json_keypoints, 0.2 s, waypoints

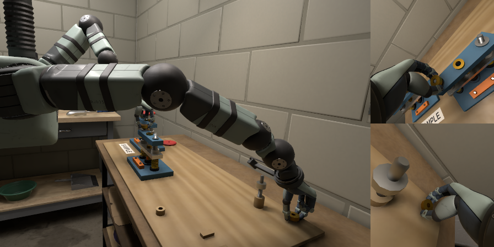R 667 -458 24, 0 0 -100, 99 -13 0, 24, tips 13 18 105, 20 55 106, 6 54 106, -8 34 55. L 428 62 165, 0 -2 -100, -100 0 0, 22, tips 13 -22 104, 20 -56 105, 5 -56 105, -8 -36 47. Base. Camera 146 -787 353, 47 86 -19, 88 -47 6
{"right": {"points": [666.2, -458.1, 144.0, 644.6, -455.1, 23.9, 688.5, -461.1, 24.0], "thumb": [12.6, 17.6, 105.0], "index": [20.1, 54.8, 106.1], "middle": [5.5, 54.3, 106.3], "ring": [-7.9, 33.8, 55.4]}, "left": {"points": [427.9, 64.0, 285.4, 407.1, 61.9, 165.4, 448.8, 61.9, 165.4], "thumb": [12.5, -21.7, 104.5], "index": [20.1, -55.6, 105.4], "middle": [5.4, -56.5, 104.8], "ring": [-8.4, -36.4, 46.9]}, "base": [0.0, 0.0, 0.000]}

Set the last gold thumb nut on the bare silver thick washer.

{"right": {"points": [666.5, -457.8, 146.9, 652.8, -455.9, 26.9, 680.7, -459.7, 27.0], "thumb": [13.7, 31.7, 101.5], "index": [19.1, 50.5, 104.0], "middle": [5.0, 50.5, 103.2], "ring": [-8.0, 33.8, 53.4]}, "left": {"points": [427.8, 64.3, 284.6, 414.5, 62.2, 164.6, 441.0, 62.2, 164.6], "thumb": [13.7, -35.9, 100.5], "index": [19.0, -48.8, 103.6], "middle": [5.0, -50.0, 102.6], "ring": [-8.4, -36.5, 46.9]}, "base": [0.1, 0.1, 0.000]}
